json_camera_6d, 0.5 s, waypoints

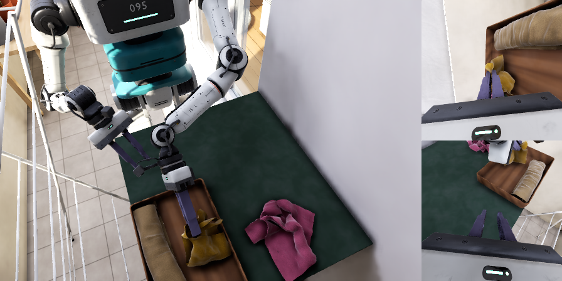R -224 70 833, 55 73 41, -61 68 -40, 33. L -42 234 672, 34 94 -3, -36 16 92, 4. Base. Camera 784, -3 -57 -82
{"right": {"position": [-0.224, 0.070, 0.833], "rotation": [0.569, 0.031, -0.822, -0.613, 0.682, -0.399], "gripper": 0.033}, "left": {"position": [-0.042, 0.234, 0.672], "rotation": [-0.870, 0.297, -0.394, -0.362, 0.160, 0.919], "gripper": 0.004}, "base": [0.000, 0.000, 0.000]}

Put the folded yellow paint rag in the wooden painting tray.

{"right": {"position": [-0.225, 0.070, 0.833], "rotation": [0.569, 0.031, -0.822, -0.613, 0.682, -0.399], "gripper": 0.033}, "left": {"position": [-0.083, 0.221, 0.742], "rotation": [-0.918, 0.329, -0.223, -0.265, -0.088, 0.960], "gripper": 0.001}, "base": [0.000, 0.000, 0.000]}
